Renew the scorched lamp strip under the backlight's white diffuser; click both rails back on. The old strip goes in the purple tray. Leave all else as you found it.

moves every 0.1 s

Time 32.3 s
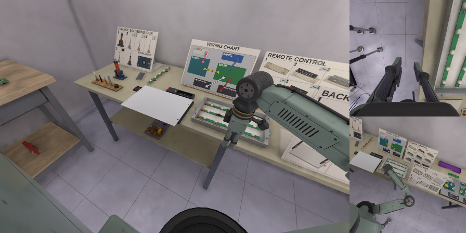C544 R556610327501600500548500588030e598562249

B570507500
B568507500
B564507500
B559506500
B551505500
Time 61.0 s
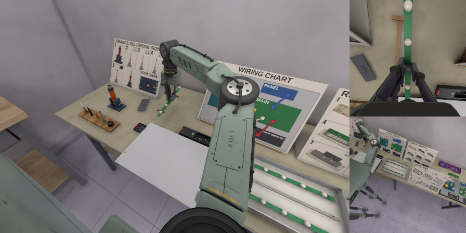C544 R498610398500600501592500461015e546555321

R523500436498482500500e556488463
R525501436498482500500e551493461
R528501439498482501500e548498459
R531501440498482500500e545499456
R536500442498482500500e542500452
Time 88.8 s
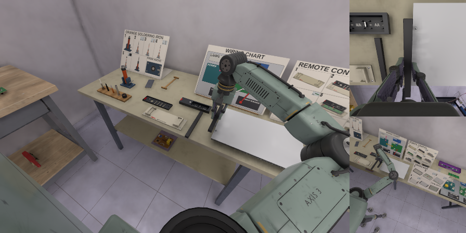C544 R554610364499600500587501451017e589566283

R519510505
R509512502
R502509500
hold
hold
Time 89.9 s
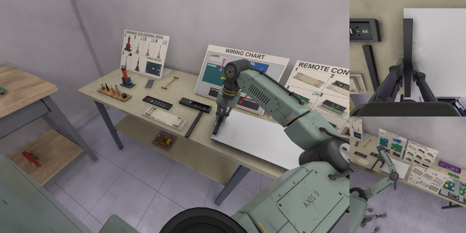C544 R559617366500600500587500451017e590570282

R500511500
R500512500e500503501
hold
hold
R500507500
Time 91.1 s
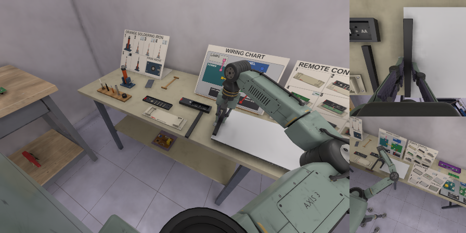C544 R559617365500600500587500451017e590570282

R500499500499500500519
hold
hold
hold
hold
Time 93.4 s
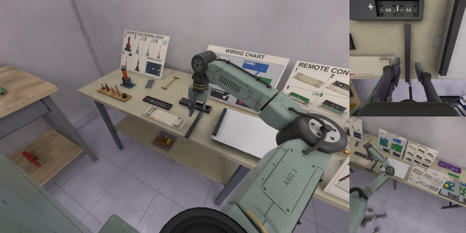C544 R528610368500600500587500451036e580565296

R500513500e502503498
R500522500
R500526501
R500524500
R500519500
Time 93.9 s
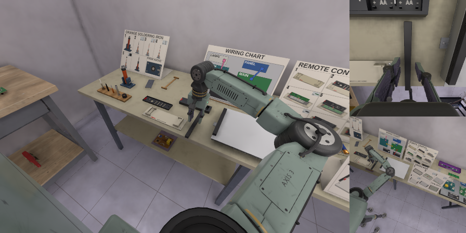C544 R528619368500600499587500451036e581570296

R500514500501500500500
R500511500
R500507500
R500502500
hold
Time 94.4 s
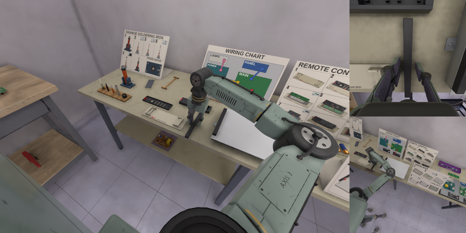C544 R528625368500600500587500451036e582573296

R500499500500500500464
hold
R500500500
hold
hold
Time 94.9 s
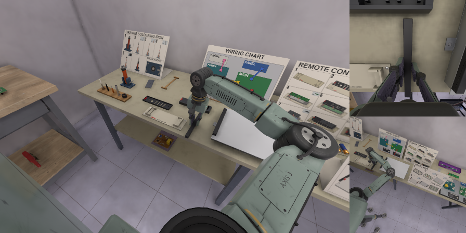C544 R528625368500600500587500451018e581573296

hold
hold
hold
hold
hold
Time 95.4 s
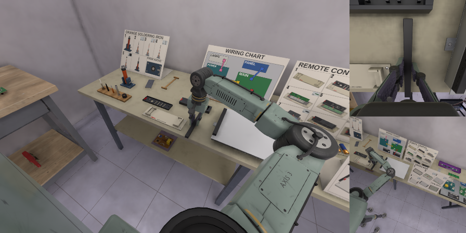C544 R528625368500600500587500451017e581573296

R500492500
R501483500e499488500
R505470498e501481496
R513463495
R531471487
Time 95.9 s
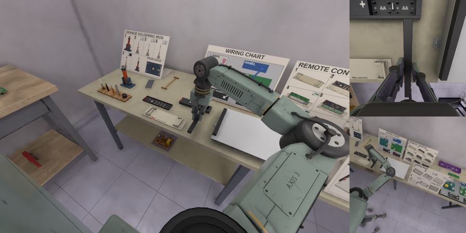C544 R531613366500600501587500451017e582567294

R549484480499500500500
R559496476e524502459
R560498476e522501457
R560499475e518489455
R559500476e514485456
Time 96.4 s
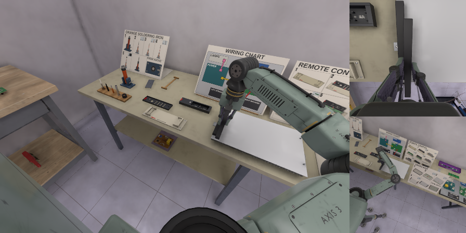C544 R561610354500600500587500451017e593565273

R560499476e512493458
R560499476e510501463
R559499476499500500500e508504466
R559499476e506504470
R559499476e504502473
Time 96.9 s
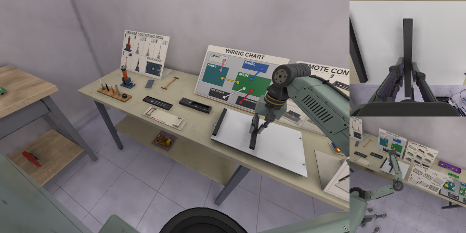C544 R592610341499600499587500451017e598565254

R560500476e503502477
R559500476e502502481
R558499476e501500483
R557499476e501499488
R553500478e501499493
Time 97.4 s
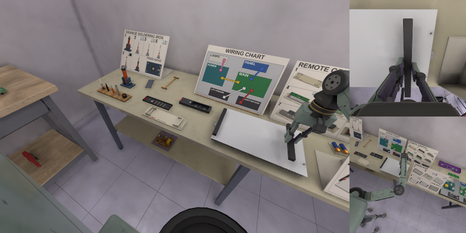C544 R619609329499600499587501451017e599565244

R543504483e501501497
R533508488e500502497
R517511494e501505499
R507511497
R501508500500500500500
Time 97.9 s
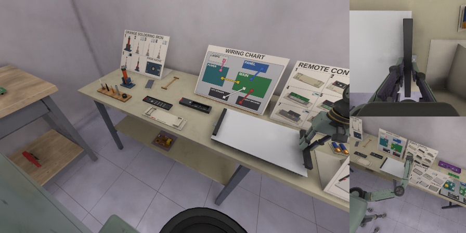C544 R634614324500600499587500451017e599567242

R500503500
hold
hold
hold
R500503500
R499507500
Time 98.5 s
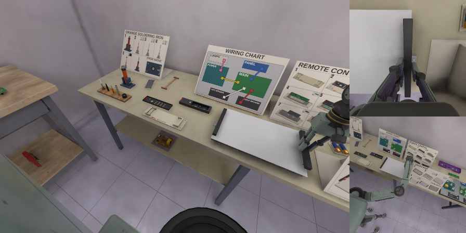C544 R634615324499600499587500451017e599568242

R499510499501500499500
R500511500
R500511500500500500500
R500512500
R500513500
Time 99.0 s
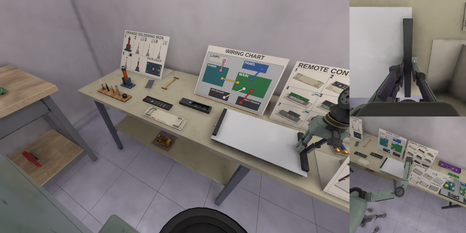C544 R634618324500600500587500451017e600570242

hold
R500508500
R500504500
R500500500
R500497500
hold
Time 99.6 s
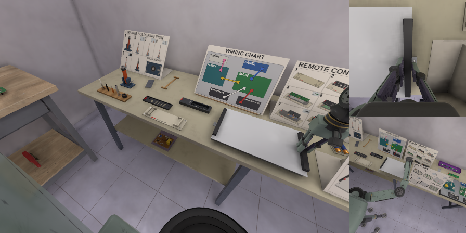C544 R634618323500600500587500451017e599570241

R500496500
hold
hold
R500498500
R500499500500500500519e500496501
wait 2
R499501500499500500500
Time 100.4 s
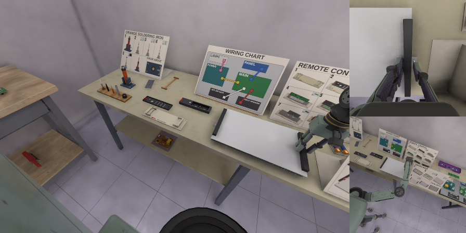C544 R634617324500600500587500451026e599570241

hold
hold
R500499500
R501493500
R500484500
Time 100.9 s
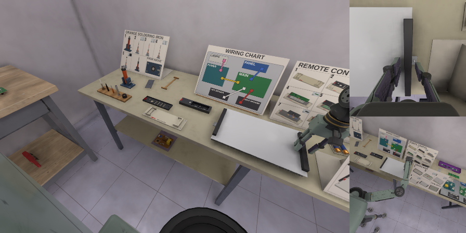C544 R634617323500600499587500451036e599569242

R497472498
R491462495500500500534e497480496
R478461485e494469480
R465466477e492468468
R455475469e492478461
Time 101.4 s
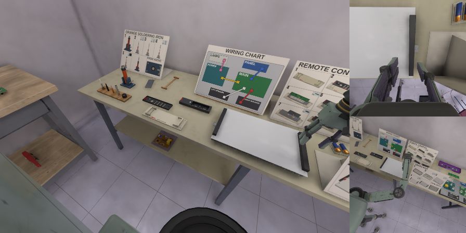C544 R627601320500600500587499451047e597557235

R451483468e492490459
R454489470e492494463
R462492475e492495471
R473494482e494497481
R483497489e497500489
